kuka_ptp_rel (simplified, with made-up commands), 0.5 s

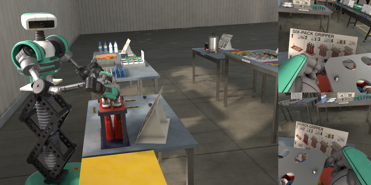R joints 43 36 -7 59 84 -83 -12, 570 -305 313, -21 66 -72, 95 30 0, 32, tips 15 15 124, 15 79 125, 7 43 74, -10 40 67, -21 39 60. L joints 31 25 -48 116 11 -67 92, 489 -43 310, 21 -67 -72, -95 -30 0, 32, tips 16 -14 125, 15 -79 125, 6 -43 74, -10 -40 66, -21 -39 60. Torso joints 357. Base. Camera 1014 -1834 799, -17 94 -28, 99 16 -5

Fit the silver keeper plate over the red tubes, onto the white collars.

R: PTP_REL {A1 -0.01, A2 -0.08, A3 0.00, A4 -0.26, A5 -0.03, A6 0.07, A7 -0.24}
R: GRIP(31.7)
L: PTP_REL {A1 -0.18, A2 -0.01, A3 0.01, A4 -0.04, A5 -0.13, A6 0.13, A7 -0.04}
L: GRIP(31.8)
L: SET_thumb({thumb_x -1.2, thumb_y 0.1, thumb_z -1.1})
